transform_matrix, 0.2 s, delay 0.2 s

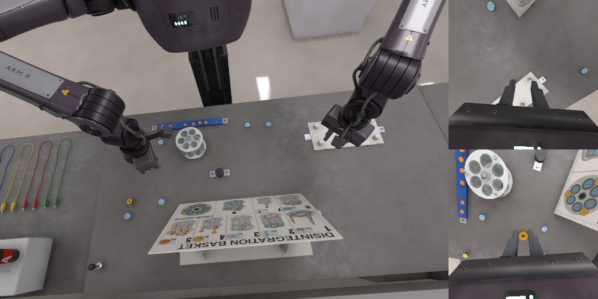R 398 -212 159, 0 1 -100, 97 26 0, 19. L 424 333 157, 0 1 -100, -77 -63 0, 30. Base. Camera 670 20 790, -40 -2 -92, 14 99 -9
right matrix: -0.261 0.965 -0.004 0.398 0.965 0.261 0.009 -0.212 0.010 -0.001 -1.000 0.159; gripper: 0.019
left matrix: 0.634 -0.773 -0.002 0.424 -0.773 -0.634 0.006 0.333 -0.005 -0.002 -1.000 0.157; gripper: 0.030
base: 0.000 0.000 0.000

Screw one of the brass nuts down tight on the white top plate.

right matrix: -0.261 0.965 0.004 0.394 0.965 0.261 0.001 -0.206 0.000 0.004 -1.000 0.163; gripper: 0.014
left matrix: 0.635 -0.772 0.004 0.418 -0.772 -0.635 -0.002 0.339 0.004 -0.002 -1.000 0.157
base: -0.070 0.054 0.002
